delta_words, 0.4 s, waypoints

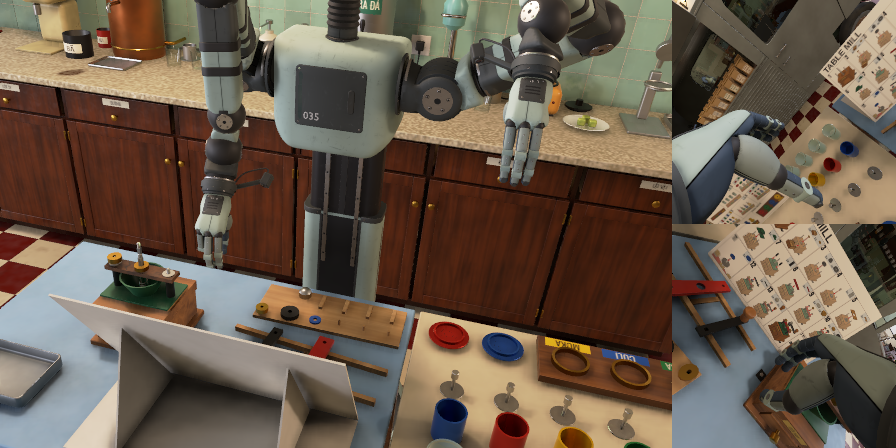R -185 627 929, 1 100 1, -14 1 -99, 35, tips 12 16 104, 20 63 105, 5 63 105, -8 34 55. L 263 331 762, 0 100 0, 25 0 97, 81, tips 13 10 103, 18 -89 104, 3 -89 105, -11 -90 102. Base. Camera 776, 3 51 86, 100 -6 0

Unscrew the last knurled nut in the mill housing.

R left 30 up 25 near 5 cw 39 tipleft 1t500500500i500500500m500500500r500500500 L left 1 up 1 tipaway 0 B500500500
